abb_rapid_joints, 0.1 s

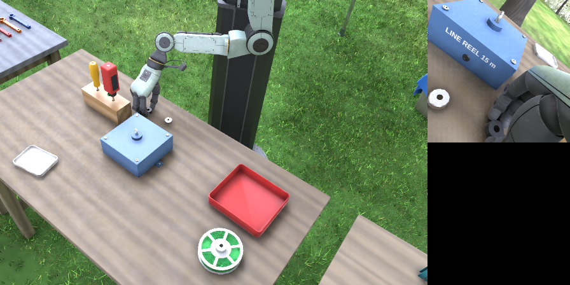R joints 73 -14 106 29 -69 -54, 283 -299 19, 0 0 -100, 91 -41 0, 23, tips 19 34 148, 31 76 149, 8 77 150, -14 52 68. Torso joints 783. Camera 1288 113 1021, -67 -10 -74, -22 97 7
MoveAbsJ [72.8,-14.0,106.2,29.2,-68.7,-53.8], vmax, fine, tool0;
g_MoveTo 23.0;
Set_thumb [18.6,34.3,148.1];
Set_index [31.4,76.2,149.5];
Set_middle [8.0,76.8,149.6];
Set_ring [-13.7,52.0,67.7];
Set_torso [782.9];

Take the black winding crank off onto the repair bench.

g_MoveTo 38.0;
Set_thumb [19.1,26.2,148.1];
Set_index [31.4,84.8,149.5];
Set_middle [8.0,85.9,149.6];
Set_ring [-13.7,50.5,72.1];
